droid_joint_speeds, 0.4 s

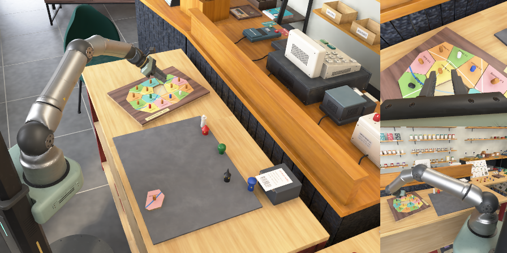R joints -15 63 -11 59 -48 51 -79, 792 -21 83, 37 -64 -67, -87 -50 -1, 30. Torso joints 505. Base. Camera -535 -923 1134, 66 37 -65, 50 -87 1

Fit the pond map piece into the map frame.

[0.08, -0.39, -0.05, 0.71, 0.20, 0.02, 0.39, 0.72, 0.000, 0.000, 0.000, 0.000]
